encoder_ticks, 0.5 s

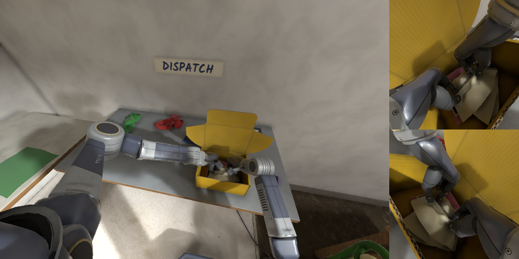R joints 13 20 -25 86 20 -69 -12, 530 -99 34, -3 6 -100, 91 42 0, 0, tips 16 40 124, 16 56 125, 7 45 63, -10 41 57, -22 41 51. L joints 20 77 -118 79 48 -28 73, 530 -17 34, -9 -22 -97, -93 36 0, 0, tips 16 -33 125, 17 -49 125, 6 -45 63, -10 -41 57, -22 -41 52. Torso joints 616. Base. Head 10 42. Camera 114 14 684, 73 13 -67, 17 -98 0
2202,2271,1761,3032,2271,1267,1917,0,16,40,124,16,56,125,7,45,63,-10,41,57,-22,41,51,2278,2927,700,2943,2590,1730,2880,0,16,-33,125,17,-49,125,6,-45,63,-10,-41,57,-22,-41,52,616,0,0,2048,2162,2527

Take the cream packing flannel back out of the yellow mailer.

2201,2273,1761,3041,2270,1254,1921,0,16,50,120,17,46,122,7,45,63,-10,43,56,-21,41,51,2281,2935,703,2952,2595,1722,2877,0,16,-46,120,20,-37,120,6,-45,63,-10,-44,55,-21,-41,51,615,0,0,2048,2162,2527
